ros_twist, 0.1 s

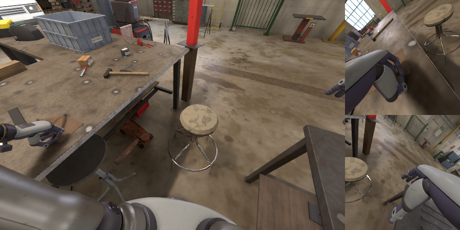R 353 -402 279, 0 0 -100, 93 -37 0, 106, tips 16 -12 136, 28 115 137, 6 116 138, -18 116 134. L 262 588 -2, 0 0 -100, -97 23 0, 0, tips 17 -41 113, 23 -55 115, 5 -32 86, -11 -28 76. Camera 48 11 503, 67 10 -74, 15 -99 0

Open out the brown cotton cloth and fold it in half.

right_twist: {linear: {x: 0.000, y: 0.000, z: 0.000}, angular: {x: 0.00, y: 0.00, z: 0.00}}
right_gripper: {position: 0.106}
right_thumb: {thumb_x: 0.000, thumb_y: 0.000, thumb_z: 0.000}
right_index: {index_x: 0.000, index_y: 0.000, index_z: 0.000}
right_middle: {middle_x: 0.000, middle_y: 0.000, middle_z: 0.000}
right_ring: {ring_x: 0.000, ring_y: 0.000, ring_z: 0.000}
left_twist: {linear: {x: 0.018, y: 0.013, z: 0.040}, angular: {x: 0.00, y: 0.00, z: 0.00}}
left_gripper: {position: 0.000}
left_thumb: {thumb_x: 0.000, thumb_y: 0.000, thumb_z: 0.000}
left_index: {index_x: 0.000, index_y: 0.000, index_z: 0.000}
left_middle: {middle_x: 0.000, middle_y: -0.005, middle_z: -0.022}
left_ring: {ring_x: 0.000, ring_y: -0.014, ring_z: -0.011}
